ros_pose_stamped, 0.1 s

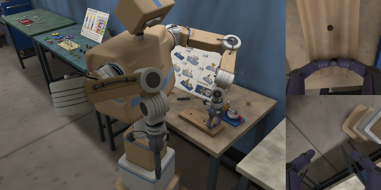R 305 -360 1157, 0 0 -100, -57 82 0, 80, tips 0 -49 146, 0 48 147. L 314 204 887, 0 0 -100, 33 95 0, 10, tips 0 14 129, 0 -12 130. Base. Camera 610 -826 1794, -49 68 -55, 83 55 -7
right_pose: {position: {x: 0.3051, y: -0.3600, z: 1.1566}, orientation: {x: 0.301, y: -0.954, z: -0.001, w: 0.002}}
right_gripper: {position: 0.0801}
right_thumb: {thumb_x: 0.0000, thumb_y: -0.0487, thumb_z: 0.1459}
right_index: {index_x: 0.0000, index_y: 0.0480, index_z: 0.1467}
left_pose: {position: {x: 0.3140, y: 0.2042, z: 0.8866}, orientation: {x: -0.165, y: -0.986, z: 0.000, w: 0.002}}
left_gripper: {position: 0.0098}
left_thumb: {thumb_x: 0.0000, thumb_y: 0.0141, thumb_z: 0.1294}
left_index: {index_x: 0.0000, index_y: -0.0123, index_z: 0.1301}
base: {forward: 0.0000, left: 0.0000, turn_left: 0.000}

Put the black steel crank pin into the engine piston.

right_gripper: {position: 0.0808}
right_thumb: {thumb_x: 0.0000, thumb_y: -0.0488, thumb_z: 0.1459}
right_index: {index_x: 0.0000, index_y: 0.0484, index_z: 0.1466}
left_pose: {position: {x: 0.3140, y: 0.2041, z: 0.8867}, orientation: {x: -0.165, y: -0.986, z: 0.000, w: 0.002}}
left_gripper: {position: 0.0000}
left_thumb: {thumb_x: 0.0000, thumb_y: 0.0107, thumb_z: 0.1277}
left_index: {index_x: 0.0000, index_y: -0.0082, index_z: 0.1284}
